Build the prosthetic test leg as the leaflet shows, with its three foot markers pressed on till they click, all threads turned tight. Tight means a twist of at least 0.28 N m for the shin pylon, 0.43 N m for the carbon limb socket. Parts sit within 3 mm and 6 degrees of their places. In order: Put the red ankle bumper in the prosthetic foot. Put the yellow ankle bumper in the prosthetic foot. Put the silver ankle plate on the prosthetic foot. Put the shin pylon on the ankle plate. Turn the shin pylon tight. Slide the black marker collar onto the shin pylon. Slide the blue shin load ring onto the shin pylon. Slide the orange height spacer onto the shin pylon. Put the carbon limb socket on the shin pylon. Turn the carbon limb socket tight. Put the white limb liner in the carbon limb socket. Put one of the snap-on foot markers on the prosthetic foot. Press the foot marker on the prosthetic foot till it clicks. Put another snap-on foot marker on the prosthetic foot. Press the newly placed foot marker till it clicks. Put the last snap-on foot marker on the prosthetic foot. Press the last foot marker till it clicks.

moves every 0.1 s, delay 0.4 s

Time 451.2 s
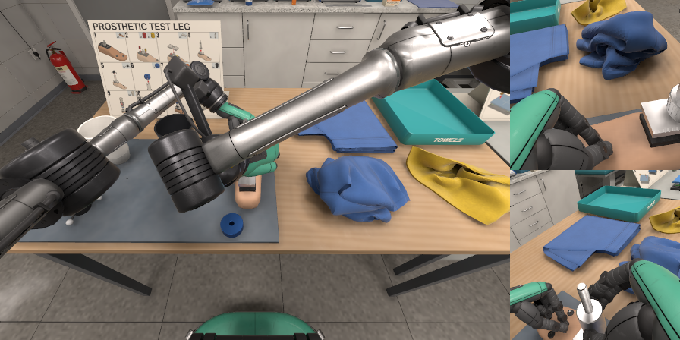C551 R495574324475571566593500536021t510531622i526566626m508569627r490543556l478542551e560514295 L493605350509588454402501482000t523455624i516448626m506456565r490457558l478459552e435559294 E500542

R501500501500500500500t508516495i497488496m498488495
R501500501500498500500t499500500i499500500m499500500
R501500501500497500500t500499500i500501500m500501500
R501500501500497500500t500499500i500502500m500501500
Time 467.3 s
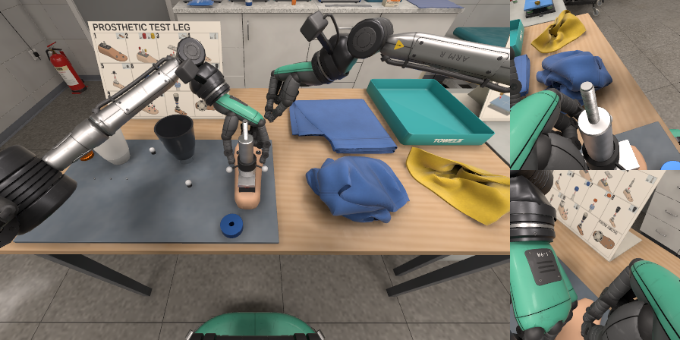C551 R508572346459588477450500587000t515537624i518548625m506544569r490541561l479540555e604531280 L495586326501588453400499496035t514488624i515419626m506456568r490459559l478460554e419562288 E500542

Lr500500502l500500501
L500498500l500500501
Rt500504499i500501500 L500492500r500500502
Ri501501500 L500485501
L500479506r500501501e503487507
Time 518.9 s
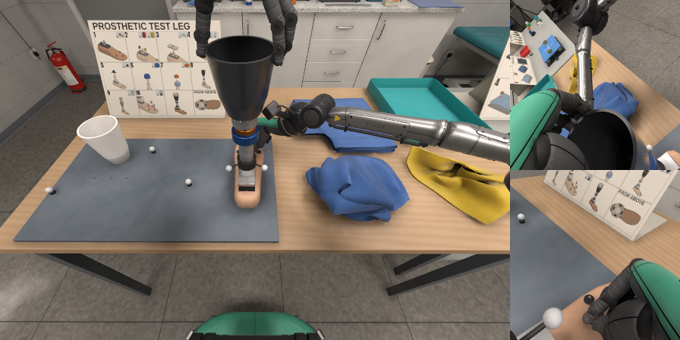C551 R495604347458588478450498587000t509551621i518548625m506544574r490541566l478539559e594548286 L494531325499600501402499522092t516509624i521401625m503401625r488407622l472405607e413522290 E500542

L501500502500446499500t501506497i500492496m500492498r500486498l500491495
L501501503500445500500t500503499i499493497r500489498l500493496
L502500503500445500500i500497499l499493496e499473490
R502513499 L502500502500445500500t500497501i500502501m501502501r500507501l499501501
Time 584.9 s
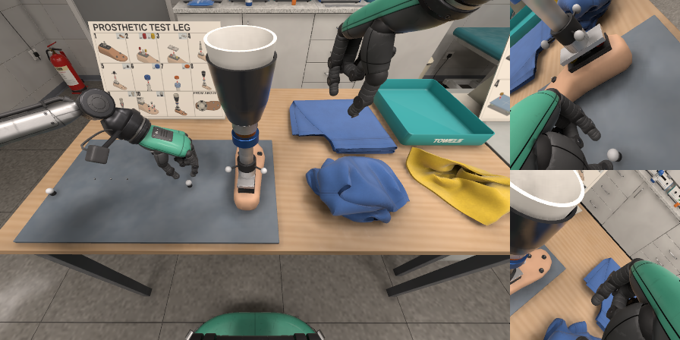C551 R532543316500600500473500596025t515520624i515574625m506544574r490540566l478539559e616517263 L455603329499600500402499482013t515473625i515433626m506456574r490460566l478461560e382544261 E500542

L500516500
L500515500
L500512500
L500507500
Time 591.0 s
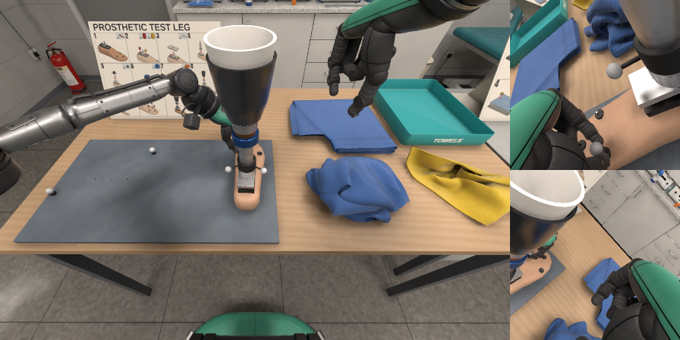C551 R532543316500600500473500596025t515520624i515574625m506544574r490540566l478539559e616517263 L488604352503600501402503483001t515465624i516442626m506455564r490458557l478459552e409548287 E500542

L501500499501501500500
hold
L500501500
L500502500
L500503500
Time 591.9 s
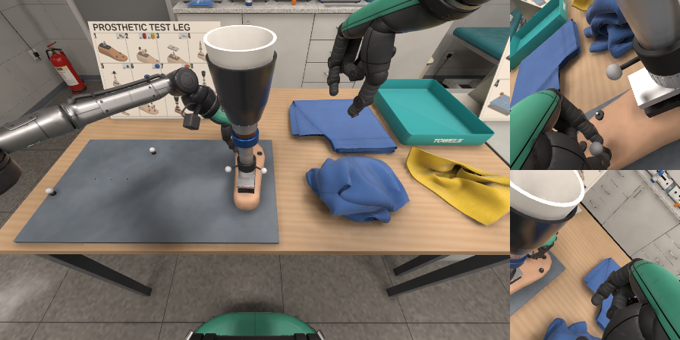C551 R532543316500600500473500596025t515520624i515574625m506544574r490540566l478539559e616517263 L488604352503600502401503484001t515465624i516442626m506455564r490458557l478459552e409548287 E500542

hold
hold
hold
L500499500
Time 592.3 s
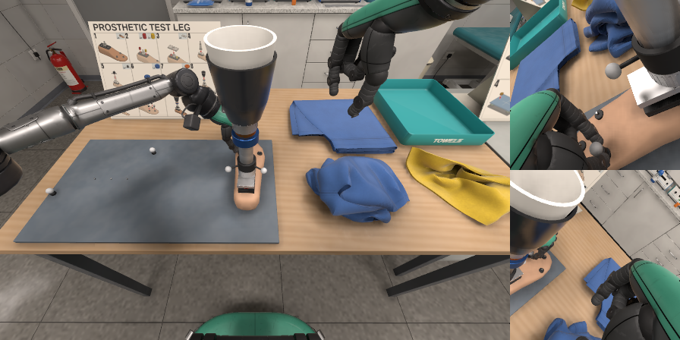C551 R532543316500600500473500596025t515520624i515574625m506544574r490540566l478539559e616517263 L488604353503600502401503484001t515465624i516442626m506455564r490458557l478459552e409548287 E500542

L500497500
L500495500
hold
hold
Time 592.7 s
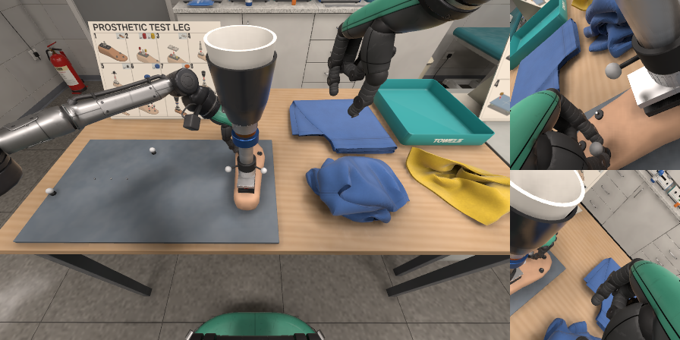C551 R532543316500600500473500596025t515520624i515574625m506544574r490540566l478539559e616517263 L488604353503600502401503484001t515465624i516442626m506455564r490458557l478459552e409548287 E500542

hold
hold
L501501500499500499500
hold
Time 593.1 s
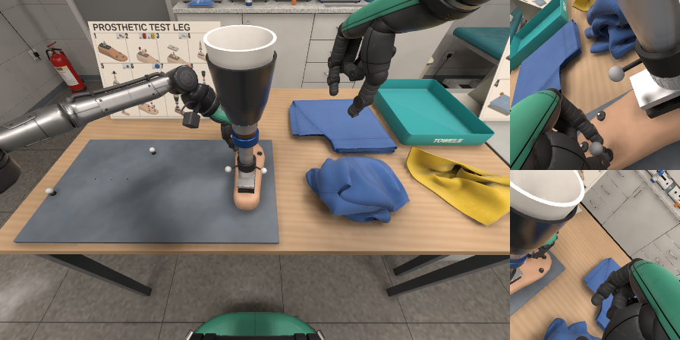C551 R532543316500600500473500596025t515520624i515574625m506544574r490540566l478539559e616517263 L488603353503600502401503484001t515465624i516442626m506455564r490458557l478459552e409548287 E500542

L500502500
L500502500500501500500
L500502500
L500502500
L500503500
L500499500
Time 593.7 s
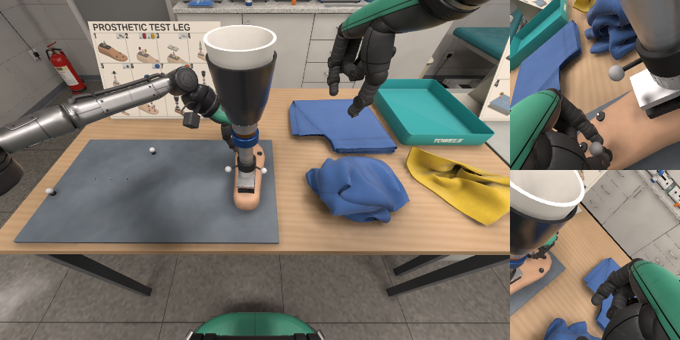C551 R532543316500600500473500596025t515520624i515574625m506544574r490540566l478539559e616517263 L488603353503600501401504484001t515465624i516442626m506455564r490458557l478459552e409549287 E500542

hold
hold
hold
hold
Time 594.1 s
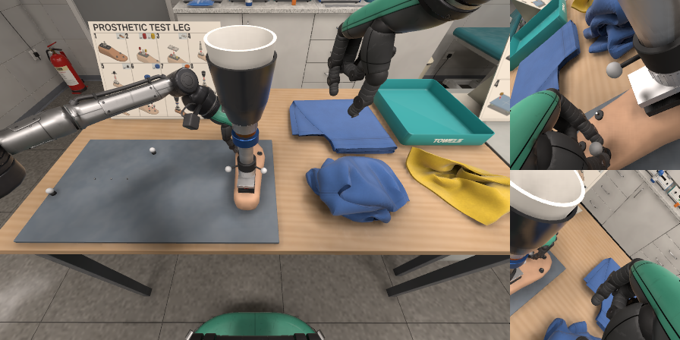C551 R532543316500600500473500596025t515520624i515574625m506544574r490540566l478539559e616517263 L488604353504600501401504485001t515465624i516442625m506455564r490458557l478459552e410549288 E500542

hold
L501498500t501493499i501508498r500499500
L501496500t502496499i501505498m500500501r500499501l500500501
Lm500500502r500500502
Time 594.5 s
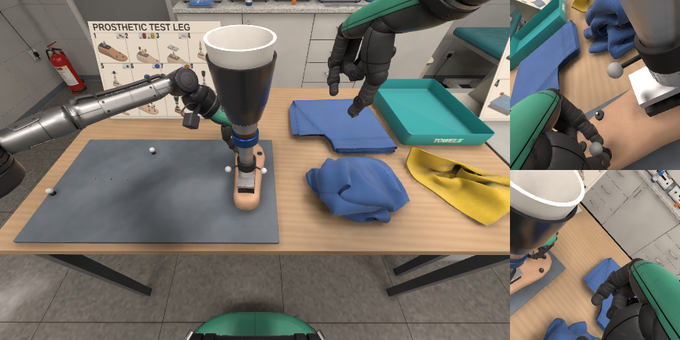C551 R532543316500600500473500596025t515520624i515574625m506544574r490540566l478539559e616517263 L488604353503600501401504485001t515465624i516442625m506455564r490458557l478459552e410549287 E500542

Lt501495499m500501503l501501502
Li501505499r500501502
hold
hold
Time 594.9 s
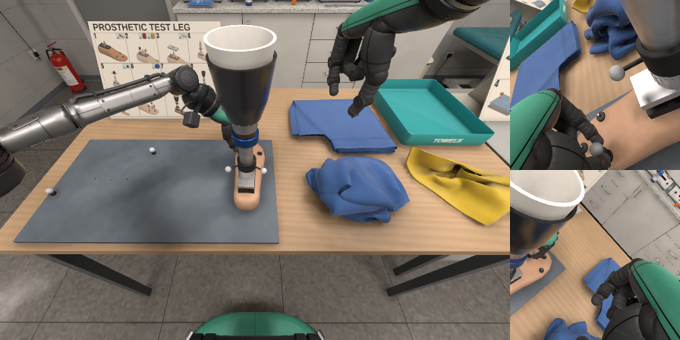C551 R532543316500600500473500596025t515520624i515574625m506544574r490540566l478539559e616517263 L489603353503600501401504485002t516466625i516442625m506455564r490458558l478459552e410549288 E500542

L499500499501500501500
L498500499
L499501500
L500502500
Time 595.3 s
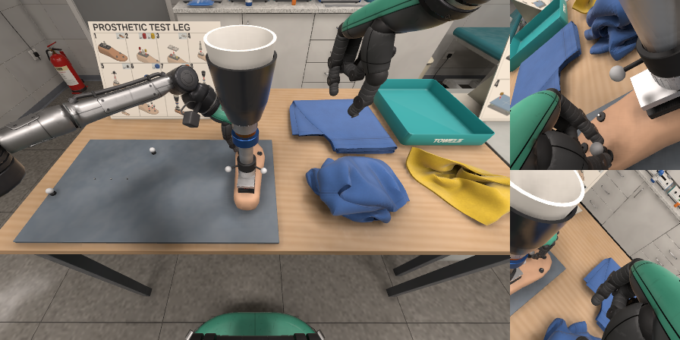C551 R532543316500600500473500596025t515520624i515574625m506544574r490540566l478539559e616517263 L489603353503600501401504485001t516465625i516442626m506456567r490459560l479460554e410549288 E500542

L500502500500501500500
L500502500
L500502500
L500503500
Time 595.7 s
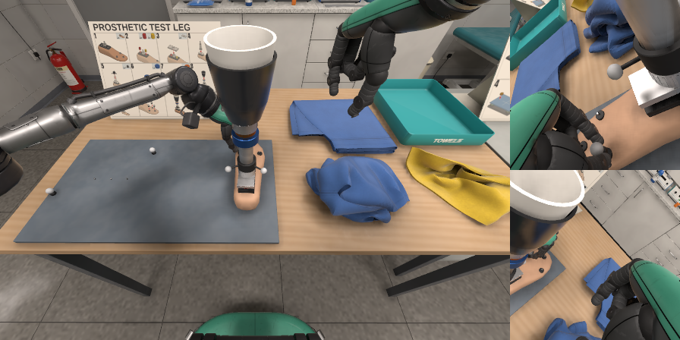C551 R532543316500600500473500596025t515520624i515574625m506544574r490540566l478539559e616517263 L488603353503600502401503485001t516466625i516442626m506456567r490459560l479460554e409548287 E500542

hold
hold
hold
Lt500497499i500503499
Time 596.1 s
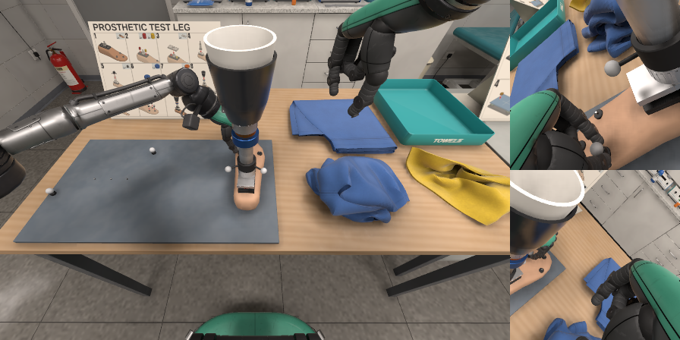C551 R532543316500600500473500596025t515520624i515574625m506544574r490540566l478539559e616517263 L488604353503600502401503485001t516466625i516442626m506456567r490459560l479460554e410549287 E500542

Lt501500500i500501500
Lt500501500i500499500
Lt500502500i500498500
Lt500502500i500498500
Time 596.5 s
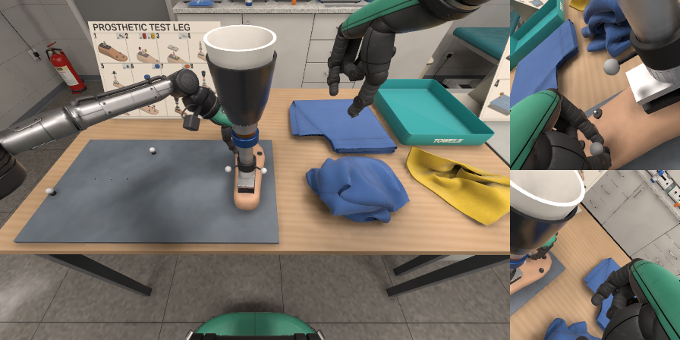C551 R532543316500600500473500596025t515520624i515574625m506544574r490540566l478539559e616517263 L488605353503600502401503485001t516466625i516442626m506456567r490459560l479460554e410549288 E500542

Lt500503500i500497500
Lt500506500i499494500m500500502r500500502l500500502
Lt500504500m500501504r500501503l500500503
Lr500502503
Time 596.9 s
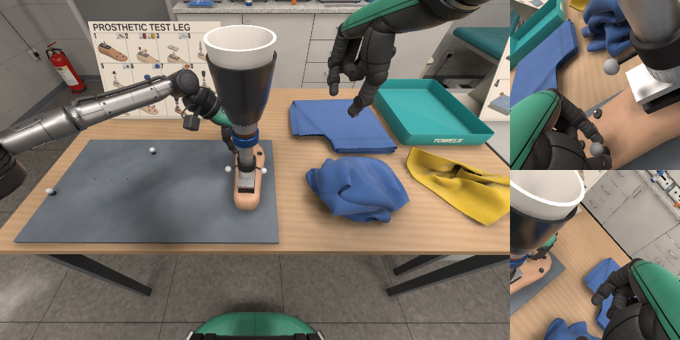C551 R532543316500600500473500596025t515520624i515574625m506544574r490540566l478539559e616517263 L488605353503600502401503485004t516467625i516440626m506456567r490459560l479460554e410549288 E500542

Lt499500499m500501503r500501503l500500502
Lm500500502l500500502
Lm500500502r500500502
L500496500m500499502r500500502
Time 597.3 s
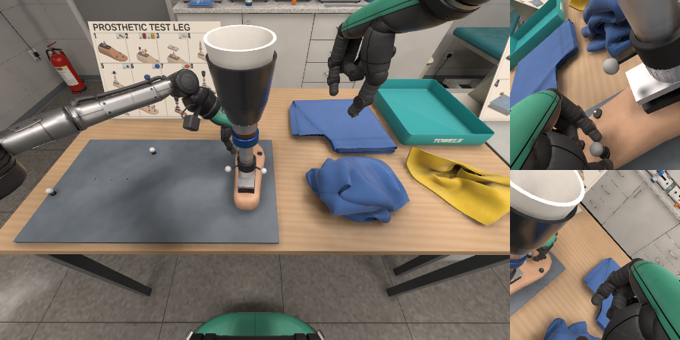C551 R532543316500600500473500596025t515520624i515574625m506544574r490540566l478539559e616517263 L488605353503600502401503485011t516472625i516434626m506457570r490460562l479460556e410549288 E500542

L500490500l500501501
L500486500r500499501
L500486499
L500490499l501500500
L500495500
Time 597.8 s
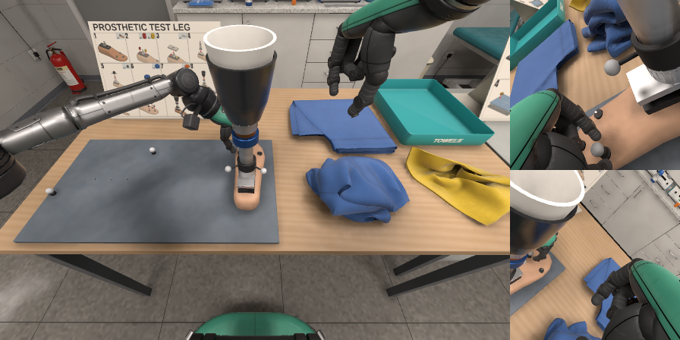C551 R532543316500600500473500596025t515520624i515574625m506544574r490540566l478539559e616517263 L488604353503600502401503485011t515472624i515434626m506457573r490460566l478460559e410549287 E500542

hold
hold
Lt500496500i500507499
hold
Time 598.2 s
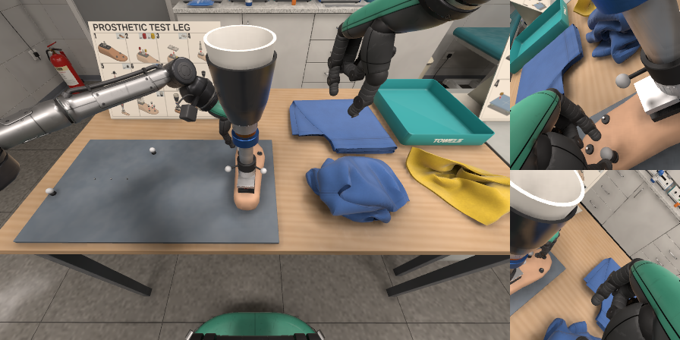C551 R532543316500600500473500596025t515520624i515574625m506544574r490540566l478539559e616517263 L488599353503600502401503485012t515472624i515434626m506457574r490460566l479461559e409547288 E500542

Li500506500
Lt500497500i500504500
Lt500497500i501505500
Lt500497500i501505500
Lt500496500i501505500
